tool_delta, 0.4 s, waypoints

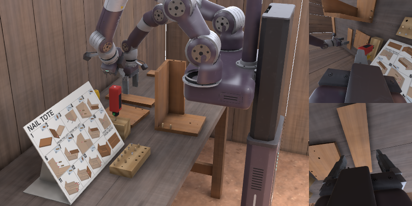R -120 834 1974, 0 100 0, 41 0 91, 92. L -132 589 1533, 22 76 61, -29 65 -70, 0. Base. Camera 1663, 0 42 91, 100 0 0

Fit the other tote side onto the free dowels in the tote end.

R498499557500500500500 L500500500500500500500 B500500500
